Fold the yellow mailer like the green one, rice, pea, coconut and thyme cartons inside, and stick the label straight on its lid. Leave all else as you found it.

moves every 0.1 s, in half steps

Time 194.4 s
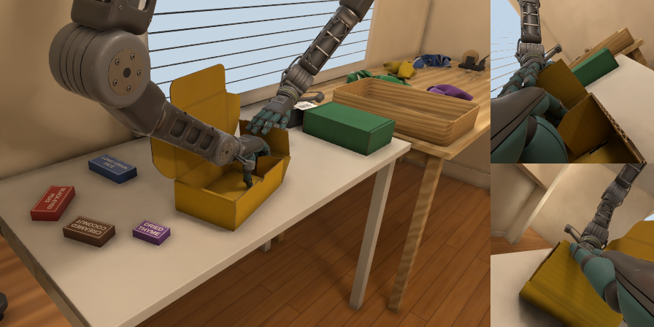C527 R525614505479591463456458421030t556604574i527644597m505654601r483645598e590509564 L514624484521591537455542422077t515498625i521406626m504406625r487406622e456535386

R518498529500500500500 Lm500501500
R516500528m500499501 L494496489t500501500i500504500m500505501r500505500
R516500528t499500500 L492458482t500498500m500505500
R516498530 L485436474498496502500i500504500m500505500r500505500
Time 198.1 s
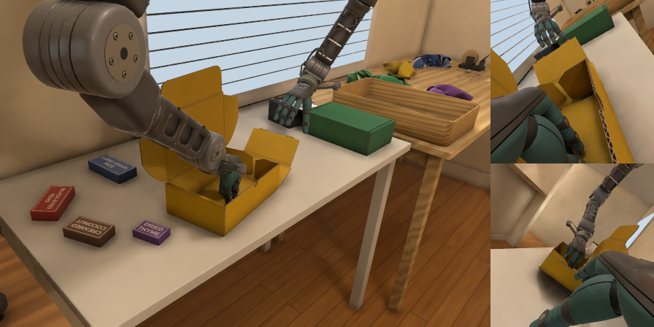C527 R543613535478589460456455422091t535504626i521609623m504612625r487617618e595500567 L498628459505599514468515406007t514472626i521451625m504449626r488449622e460526366

Rt482483497i500497501r501490504 Li500499500
Rt492495498i500498500m500496500r500495501 Lt501485497i500501499m500502499
R499506496t496512500i500488501m500487500r500487501 L498512510506504499500t502475492i499506497m500504497
R494518480500502500500t498514501i500489500r500488500 L491496504506508499500t504464487i499510495m500507496
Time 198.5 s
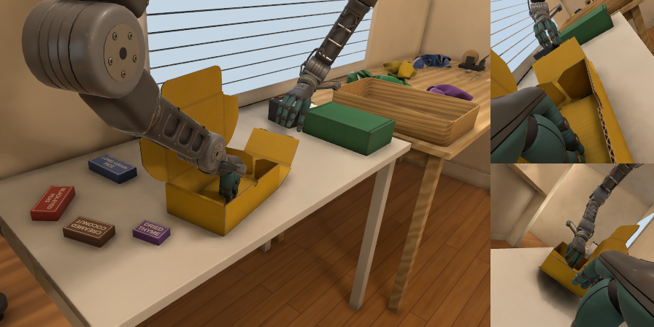C527 R543614535478589460456455422095t516492624i521600626m504603625r487603622e595501567 L498628459505599514467515407000t514464625i520455624m504451624r488449622e459526366

R489526465i500490499m500488500r500488500 L480486488t506460479i498516491m501509495
R487530454500504502500t500506500i500491499m500488500r500489500 L474490462t505470485i499512493m501506497
R489532457500504500500t500501498i500488500m500488500r500488500 L481506465t504482492i500506497m500503499
R490532459500504500500t500502498i500491500m500489500r500488500 L491522486t502490495i500503498m498501499
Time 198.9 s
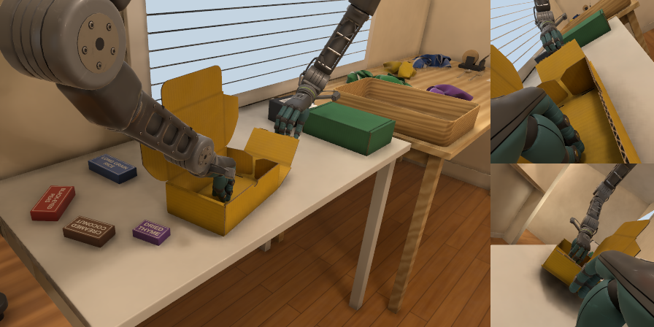C527 R540619527477589461455454423065t515505625i521585625m504586625r487587622e594507564 L494627454506598516465517408000t514458623i522452625m505452624r488449622e455522364

R486518462t500510499i500494500m500495500r500495500 L498522500t501500499i500499500m499499501
R482494461t500501500i500499500m499500500 L500512500t500500499i500498500
R476478462t500509500i500496500m500498500 Lt501494497i499504498m500501499
R476474462t500500501i500504500m500502500r500503500 Lt503480491i498513494m500506497
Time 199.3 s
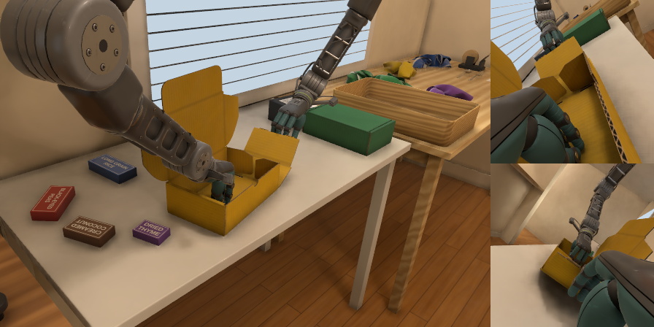C527 R536620519476589461454454424055t515510624i521579625m504581625r487581622e594508563 L494629454506598517465518408000t514458622i522450625m504450625r488449622e455523364

R477476462t500499500m500503500r500503500 Lt505468482i497520490m501510494
R479476465t500499500i500503500m500503500r500501500 Lt506469483
R479476467t500496500i500505500m500507500r500504500
R479476467t500499500i500501500m500504500r500501500 Li498518491
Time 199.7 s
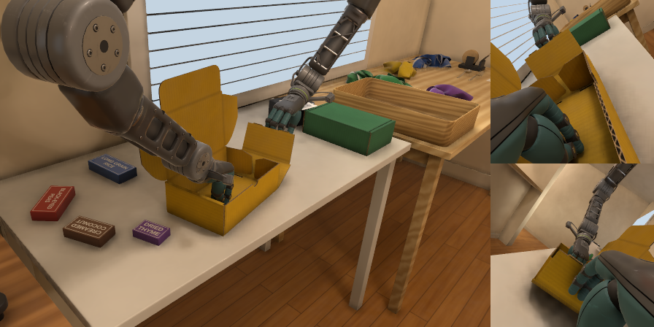C527 R532614511476589461454455424059t515510625i521583625m504584625r487584622e594507563 L494629454506598517465518408000t512451620i521453624m503451624r488449622e456523364

R479478467t500494500i500506500m500509500r500505500 Lm502509496
R477480462t500498500i500502500m500505500r500502500 Lt507473485i498519490
R476482460t500494500i500506500m501510500r500506500
R474482458t500498500i500502500m501506500r500503500
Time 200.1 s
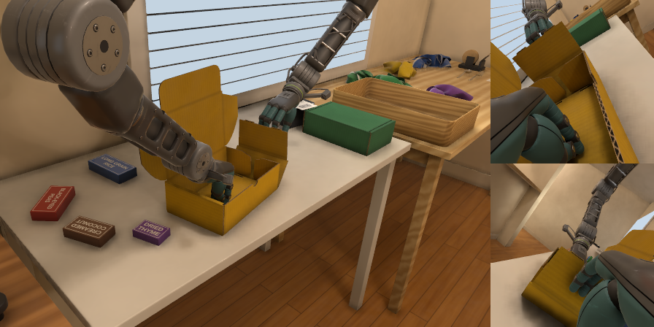C527 R527610503476589461454455424069t515505625i521588625m504592625r487589622e594507564 L494629454506598517465518408000t512451621i521453624m502451624r487450622e456523364

R473488455498500502500t500497499i500503500m500506499r500503500 Lt505481489i499513493m502507497
R470494450493500503500i500501500m500504499 Lt504489494i500508497m502504499
R467498446490500506500t500499500m500498500 Lt503497498i501504499m502502500
R465500445490500506500 Lt502505501i502499501m501499501
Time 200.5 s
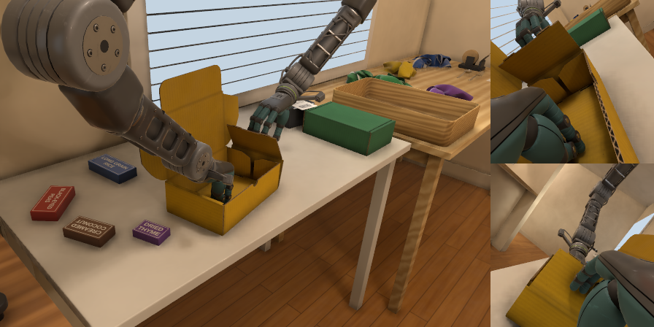C527 R520608493474587458455451426075t515503624i521591625m504595625r487592622e591511562 L494629454506598517465518408000t513452621i523453625m503451624r487450622e456523364

R474502460493500505500m499496500 Lt500507501i500497501
R488502481m499498500
Lt499505501m500498502
Lt500504501m499498502
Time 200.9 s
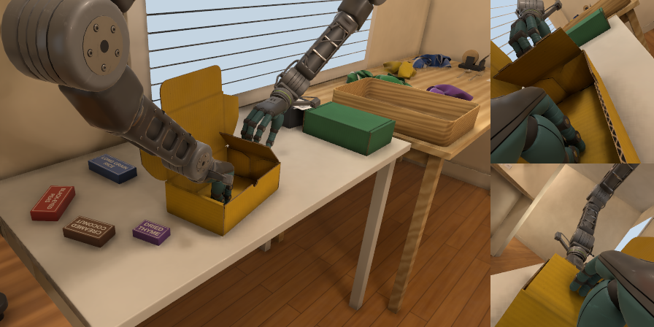C527 R517608488473585455456447427073t515503624i521590625m504591625r487592622e589515559 L494629454506598517465518408000t513456621i523451625m503452624r488450622e456523364

Lm499497502
Lt500504500
hold
R498502498
hold
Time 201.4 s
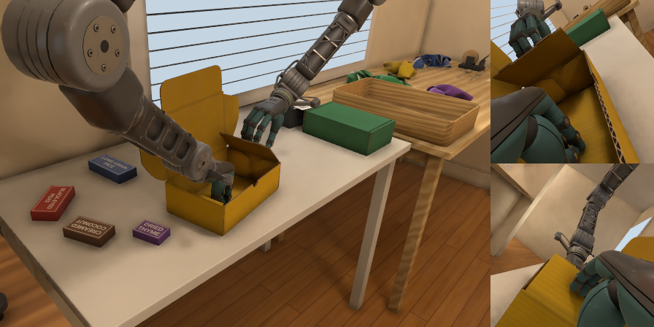C527 R517609487473585455456447427073t515503624i521590625m504591625r487592622e589515559 L494629454506598517465518408000t514457620i523451625m503452624r488450622e456523364

Ri501501500
hold
Ri500502500
R500502498t500503500i500498500m500497500r500497500
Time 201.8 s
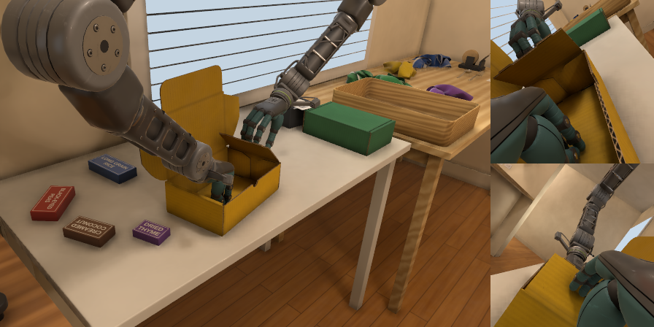C527 R517609487473585455456447427073t515503624i521590625m504591625r487592622e589515559 L494629454506598517465518408000t514457620i523451625m503452624r488450622e456523364

R495506493t501506500i499496500m500498500
R489514485t501515500i499491500m500495500r500495500
R485518483t501527497i499484499m501492499
R485518483t502531494i500480498m501488499r500495500
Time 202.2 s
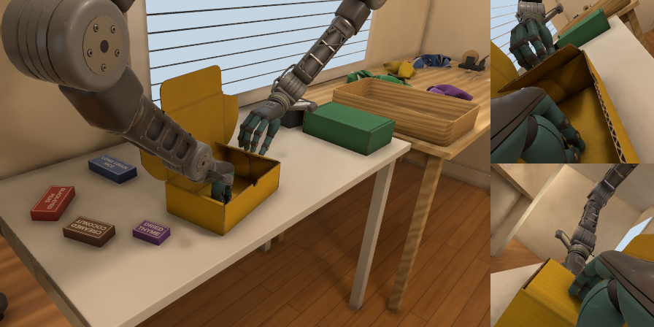C527 R514611484473585455456447427042t516524623i520580625m504583624r487586622e587518558 L494629454506598517465518408000t514458620i523450625m503452624r488450622e456523364

R489516485505500497500t499493500i501500500m500497501
R490516488510500494500t499484502i501503501m500499501r500495500
R492510488514500493500t499481503i500506501r500496500
R494508489517500489500t500497500i500499500m500497500r500496500
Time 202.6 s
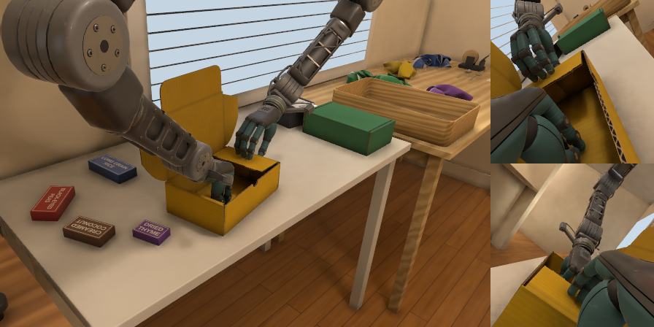C527 R513614482476589461454454424051t515514624i521580626m504580625r487581622e584519558 L494629454506598517465518408000t514458620i523451625m503452624r488450622e456523364

R496506489519500488500t500507499i500497499m500499500r500496500
R494506489519500488500t501516498i500492499m500498500r500495500
R494508489521500488500t502524495i499488498m500495499
R492512488521500486500t502528493i499485498m500492499r500496500 Li500499500
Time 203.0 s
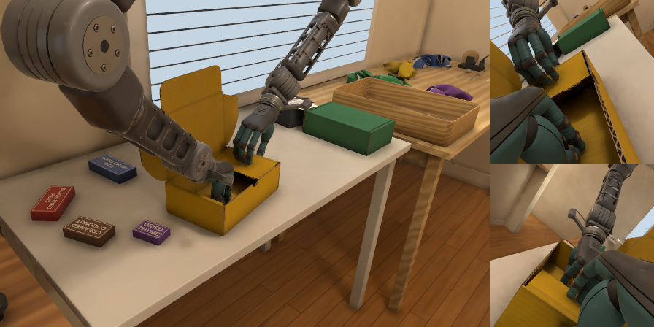C527 R512615481484596475450470418035t515524623i521573624m504576624r487576622e573517564 L494629454506598517465518408000t514458620i523451625m503453623r488450622e456523364

R493516486524500485500t502521495i500490498m500496499e355478538 Li500499500
R493522486526500483500t501515497i500492499m500496500r500495500e338478522 Li500499500
R500528492529500482500i500492499 Lt501487496i499506497m500500501
R501534496526498483500t501512497i500490499m500496500r500496500 Lt504474489i498514493m500504498
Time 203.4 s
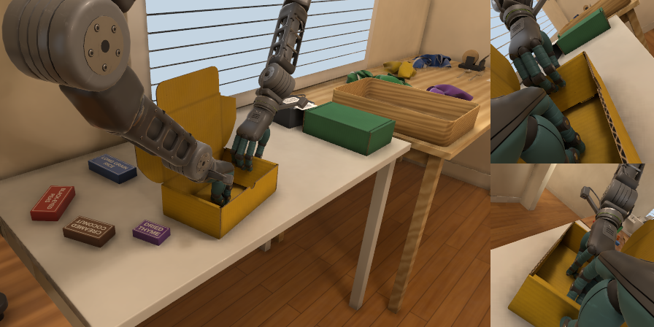C527 R512619480495600493448492415019t516534622i521566624m504570624r487571622e544512570 L494629454505598517465518408000t513457620i522453624m503453623r488450622e456523364

R500532498521498486500t501513496i500491498m500496499r500496500e417498476 Lt505468484i497517491m501506497
R502526498515500489500t501514496i500491498m500495499r500496500 Li499518490
R504520501510500492500t501515496i500490498 L500506500m502508496
R505520505t502517494e492508490
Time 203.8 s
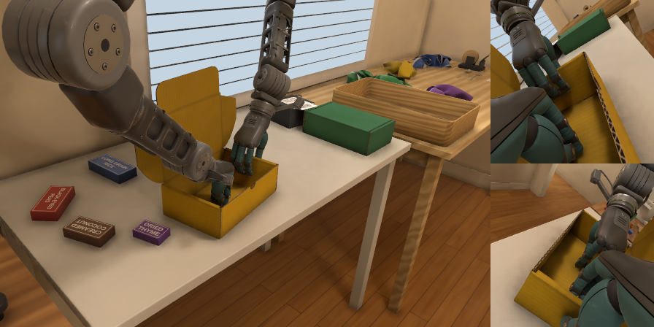C527 R511622480501600502448502415017t516535622i521566624m504567623r487567622e531511566 L494629454506598517465518408000t511452620i519452624m502451624r487449622e456523365

R507520508505500497500t502518493m500497500e510512494 Lt508473485i500519490
R507522508505500497500t502519492i499489497r500495499e513514495 Lt508472485m503509496
R508522510t502520492i499488497m500496499e511512494 Lt507476486i500517491m502508496
R508522512505500497500e509512496 Lt505484491i500512494m502505498
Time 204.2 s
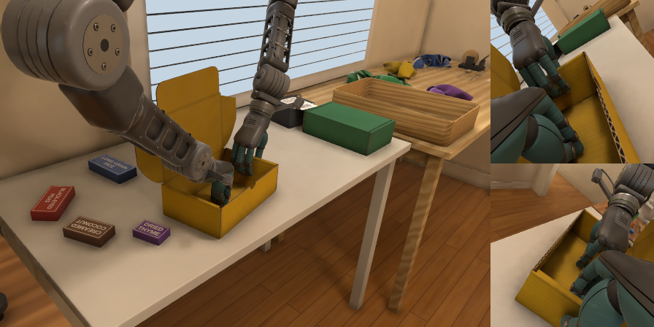C527 R512622481502600502448503414016t516536622i520567624m504568624r487566622e532512567 L494629454506598517465518408000t511451620i520452624m502451624r487449622e456523365

R510524512t503521491i500486497m500495499r501496499e510512494 Lt504492495i501507497m501503499
R509524514507502497500t503522491e510512494 Lt503500499i504502500m501501501
R511526517t503523490i500485496e511510494 Lt502506501i505498501m501499502
Re511510494 Lt500506501
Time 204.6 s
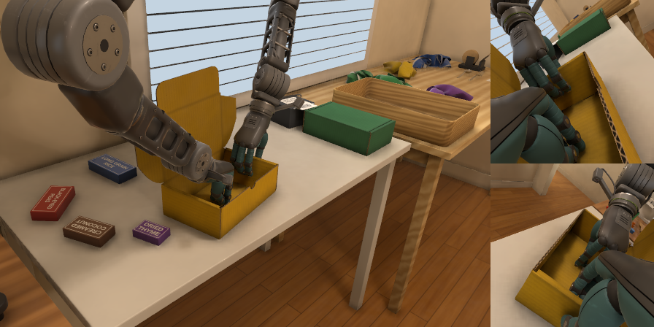C527 R512622481502600503448503414016t516536622i521567624m504568624r488567622e534512567 L493629454506598517465518408000t513455620i523451625m503451625r487449622e456523365

R512526519502500498500t503525489i500483495m500494498r500495498e531514499 Lt500505501m500498502
R512526519493500505500
R512524521486502509500t503526488i499482495m500493498r500494498
R510522519483502511500t503526487
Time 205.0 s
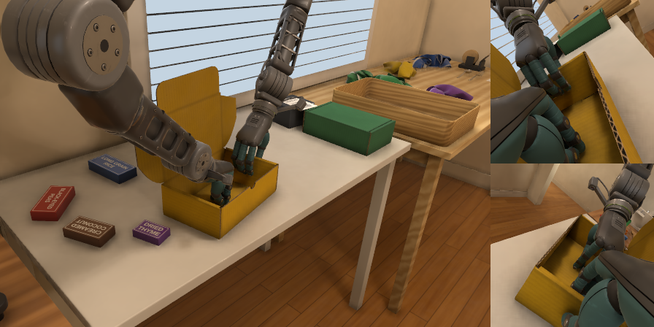C527 R512622481496600494449493414014t516539621i521568624m504568624r487567622e544514568 L493629454505598517465518408000t513457620i523452625m503451624r487449622e456523364

R509520516481502512500
R507520516481502512500
R507518516481502512500 Lt500503500
R507516516481502512500 Lm499497502
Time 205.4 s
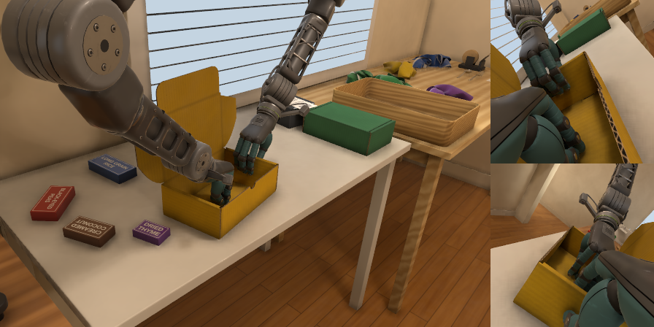C527 R513622482488597478450475417013t516541619i520570625m504570625r487569622e563518566 L493629454505598517465518408000t513457620i523452625m503451624r487449622e456523364

R505514513492502509500
R502512509509502496500t503520491i500478493m501490497r501492497 Li501496501
R501512504521502488500 Lt500502501
R499512504526502485500
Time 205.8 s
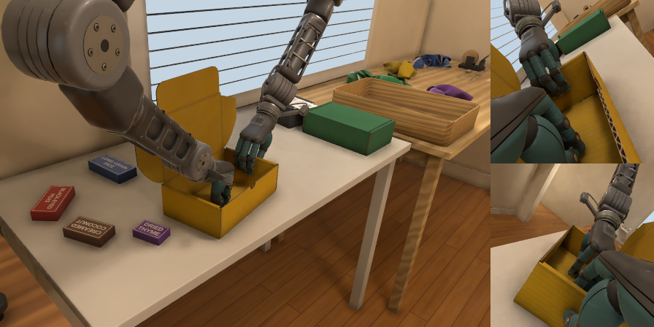C527 R513622482490598483450480416014t516541620i521570625m504570625r487569622e562517566 L494629454505598517465518408000t512459620i523453625m503451624r487449622e456523364

R503514507523502487500
Rt503522490r501494498
hold
Lm500498501
hold
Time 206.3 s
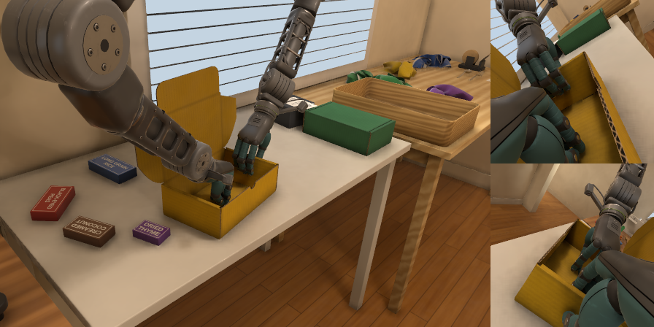C527 R512622482494599489449488415014t516540620i521569625m505569624r488569622e551515569 L494629454505598517465518408000t512459620i523453625m503451624r487449622e456523364

R506516511500502502500
R506512511488502508500 Lm500499501
R507508514481502512500
R507506516479502514500 Li501497501
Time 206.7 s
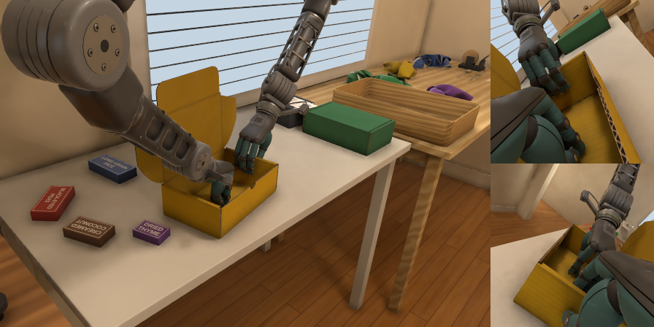C527 R513622482489598481450478416013t516541620i521569625m505570625r488569622e562517566 L493629454505598517465518408000t512459620i523453625m503451624r487449622e456523364

R505504513 Lt501500500
R503502507507502497500 Lt501500501m500500501
R498500502521500490500
R496500499523500487500 Li500498501
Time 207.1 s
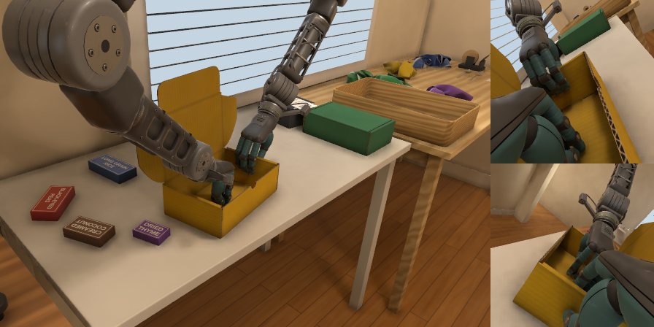C527 R513622482489598482450479416013t516541620i521569625m505570625r488569622e562517567 L494629454506598517465518408000t513459621i523452625m503450625r487449622e456523365

R500502502519502488500
R501504504512502492500t503525488i499476493m500488496
Lt502487495i499508497m501505498
Lt504474488i497516493m501509496
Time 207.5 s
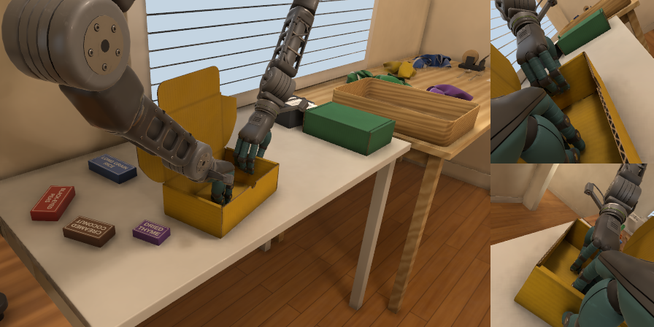C527 R513622482494599490449489415013t516540621i520568625m504569625r488568621e550514569 L494629454506598518465518408000t513457621i523451625m503450625r487449622e456523365

Rt504526486i500477492 Lt506469483i496519490m502511494
R503506507495500503500 Lt506472485i498519490
R503504507486502509500 Li501519490
R504504509479502514500 Lt508473485
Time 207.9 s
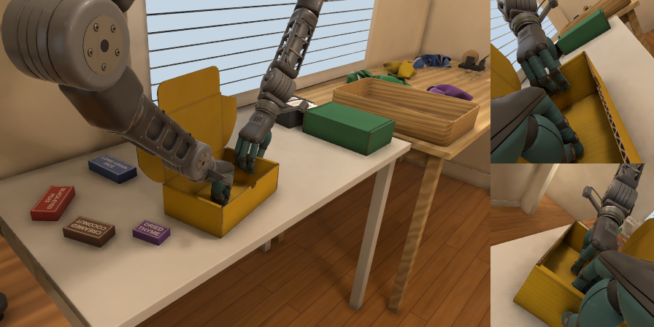C527 R513622482492599486449483416013t516540621i521567625m504568625r488568621e557515568 L494629454506598517465518408000t511452620i520454624m504449625r487449622e456523364

R504504509478500516500 Lt506480489i500513493m501510495
R503502507488500510500 Lt505487493i501508496m500507497
R500500500505500497500 Lt503496497i502503499m500504499
R495498495519502490500t503525487i499478492m500489496 Lt502504501i502498501m501502500
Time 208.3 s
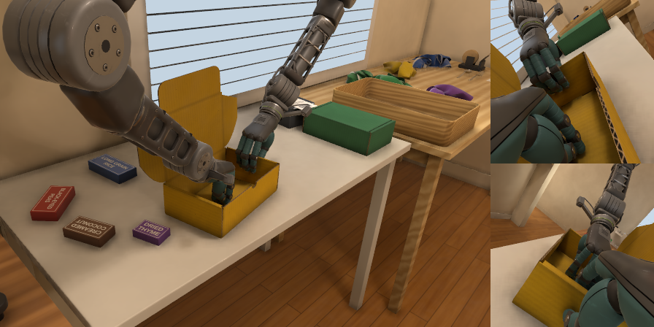C527 R513622483487597478450475417008t516542620i521565625m504566624r488566621e567518565 L494629454506598517465518408000t513452620i523454624m502449625r487449622e456523365

R495498493523502487500e376474533 Lt500507502i500496502m501501501
R500500498519500488500 Lm500500501
Rt504527485i498481493m500492497r500498500
R504502501503500497500t504528485i498481493m500492497
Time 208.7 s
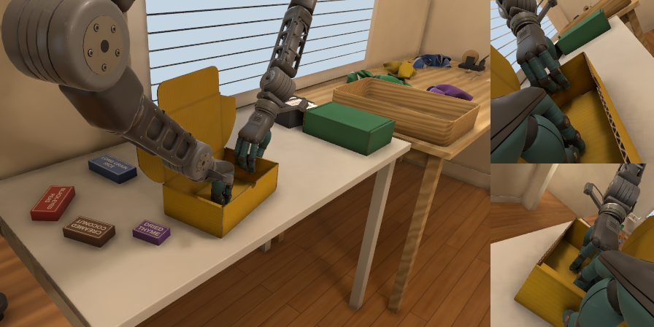C527 R513622483494599490449489415006t516542621i522563624m504563624r488564620e548513570 L494629454506598518465518408000t513456621i523450626m503449625r487449622e456523364

hold
hold
R500502500490500506500 Li499500500
R500502500481500512500 Lt500501501
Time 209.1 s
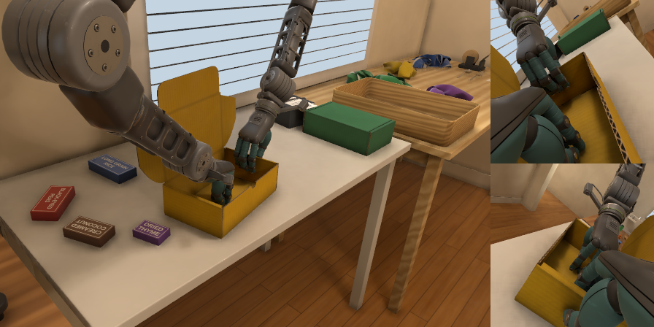C527 R512622483493599488449486415003t516543621i521561624m504562624r488564621e551514569 L494629454506598517465518408000t513457621i523451625m503451624r487449622e456523364

R505502503477500513500t504528485i499481493m500492498r500498500 Lm500499501
R505502507481500512500e610524456 Lt501495498i500504498m500501500
R501500504495500503500i499480492m501491497r500497500 Lt503481492i499512495m501505498
R497500497511500494500 Lt506470483i497519490m501509495
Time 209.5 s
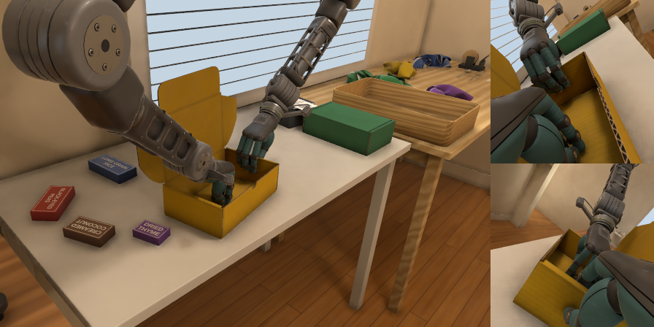C527 R514622483487596476450473418003t516545621i522563625m504563625r488565622e570518563 L494629454506598517465518408000t513454620i524453625m503450624r487449622e456523365

R493498494523500489500t504525485i498478491m501489495r500495499 Lt506471484m502510495
R499500496523502487500 Lt505476486i496514492
R502502502517502489500 Li498515491
Rt505528484i501480492m500491496r500496499 Li499516491
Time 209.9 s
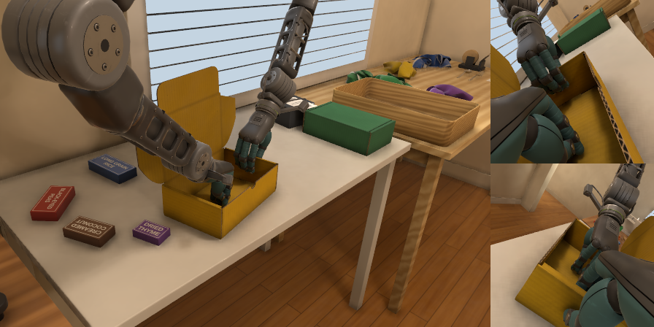C527 R513622483494599490448488415003t515544621i519562625m505562625r488563621e548513569 L493629454505598517465518408000t514446618i521454623m504450624r488450622e456523364

Lt506479488i498517491
Lt504486492i499512494m500508496
Rt504525486i499481493m500492497 Lt502493496i500508497m500505498
Rt503522488i499483493m500493497r500497499 Lt501501499i501504499m500503499
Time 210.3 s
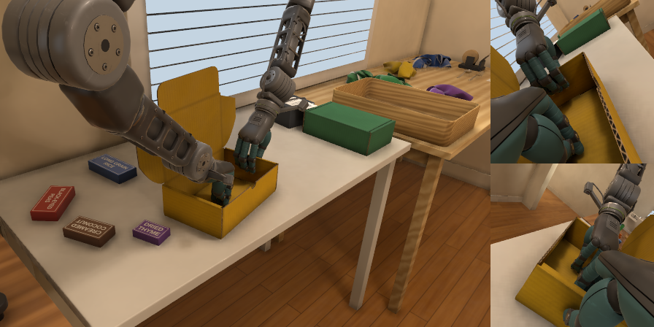C527 R513622483494599491448489415003t516544621i521562625m505562625r488563622e546513570 L494629454506598517465518408000t513446618i521454624m502451624r488450622e456523364

Rt503520490i500485495m500494498 Lt500509502i502498501m501500501
Rt503518491i500486495r500498500 L500506498498502500500t499510502i500497501m501499501
Rt503517492i500487495m500494498 Le486502507
Rm500495498 L501506496t498508502i501497501
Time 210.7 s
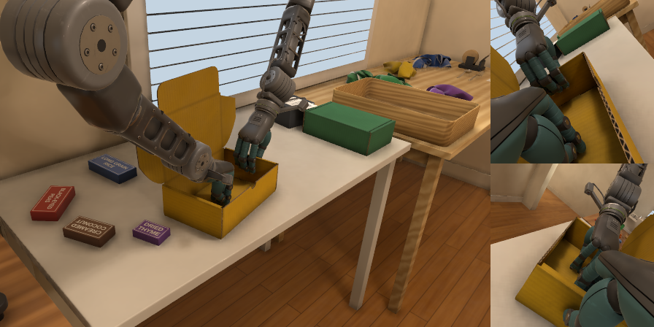C527 R513622483494599491448489415004t516544621i521562625m504563625r487564622e546513570 L494629455506598517464518408000t514450618i523453625m503451624r488450622e455523365

R503502503502500498500t502516493i499487496r500497499 L503484495e478490497
R504502501505500497500i499488496 L503444495t497508502
R500504500505500497500t502516493 L502412502500496500500i501496501
R500504500505500497500 L508410502498494502500i502496501
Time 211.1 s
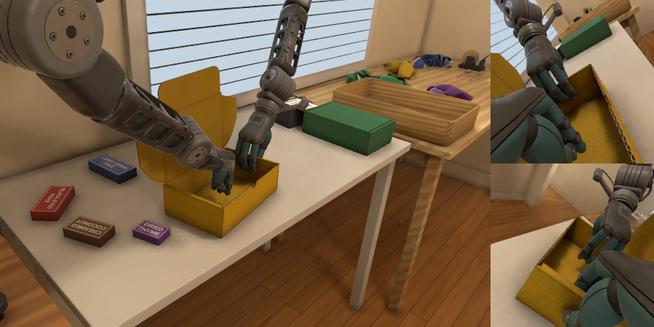C527 R513622483495600493448492415004t516543622i521562625m504562625r487563622e543512570 L494619454505598517465518408000t514451617i523453624m504452624r488450622e448518363

R500504500505500495500r500499500 L524432503497486505500t496508502
R500504500505500495500m500496499 L535460510498476510500i502495502
R502504500507500497500i500489497e482500496 L548478513500468510500t496508501i503494502
R500504498507500497500r501498500e487502495 L548484514504466509500m499498502
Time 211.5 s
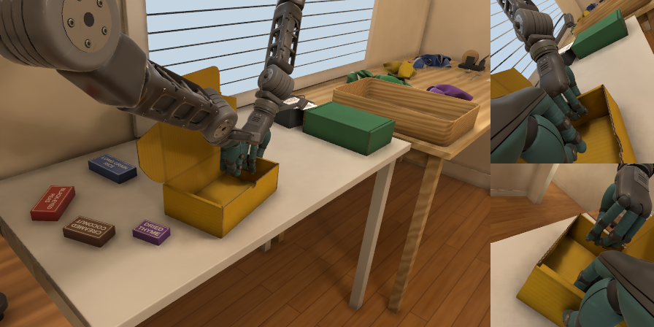C527 R513622483498600497448496414004t516543622i521562625m504563625r487563622e538511569 L500609455498599515479515403000t514451617i524453625m504452624r488450622e459517356

R500504498507500495500e487500495 L544484514507464508500
R500506498505500495500 L543486511509464508500t495507502i501497501e632488484
R502506500505500497500 L545486510511466506500m500498501
R502506500507500497500 L543488507515468507500t497511502i499498500m500498500
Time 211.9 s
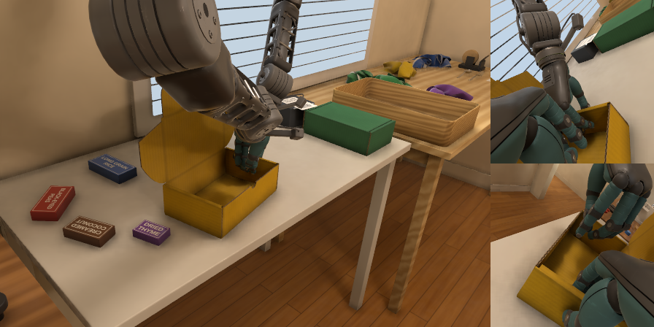C527 R513621483500600500448500414004t516543622i521562625m504562625r488563622e535511569 L509606458488597519504520402000t511459618i526448626m503450626r488450622e486515352

R502506500507500495500e487502495 L542488505517470508500i498499500
R502506500507500495500 L539488508519470508500t500507502i498499500m500499500
R502506500505500495500 L537488510523472507500t502502502i499498501m501500500
R502508500505500495500e493504492 L537488508525474507500t502501502
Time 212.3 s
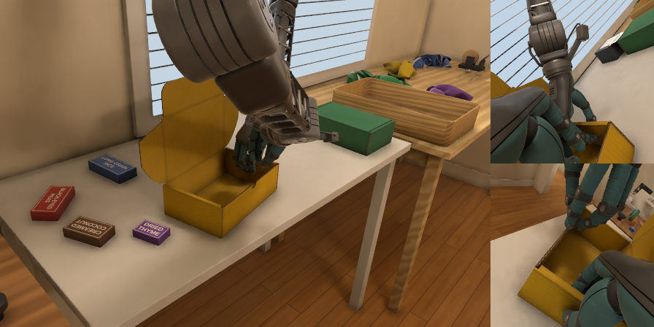C527 R513621483502600504448505414004t516542622i521562625m504562625r488562622e532510568 L517603459478593529524534409003t510468621i523451625m503449626r488450622e497515355

R502508500507500495500e497506493 L536490506525474509500t502499502i499498501
R504508501507500495500e495506493 L538490506525474509500t502499501i499503499m500502499
R502508500507500495500e493506492 L534492505526476512500t503490498i498508497m500504498
L532492505526478512500t504483494i498511495m501506497
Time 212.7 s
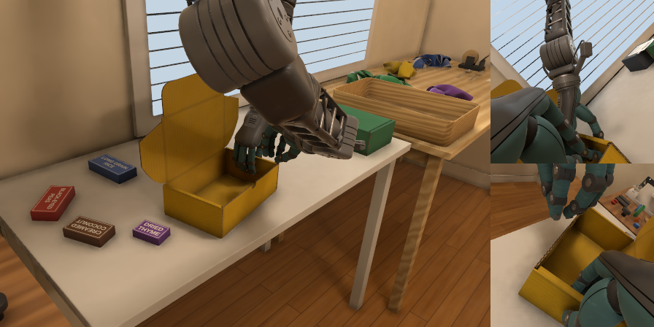C527 R513621483505600508449510415004t516542622i521561625m504562625r488562622e531511567 L524600461465585540536552422000t513465622i522454624m504451625r488450622e503520363

R504508501505500497500 L525494506520484511500t503483494i499509496m501505497
L514496503511492504500t502489497i499504498m500503499
Rt502518491m500498499 Lt502498500i499498501m499500500
R504508501 Lt501505501i499494502m500498501
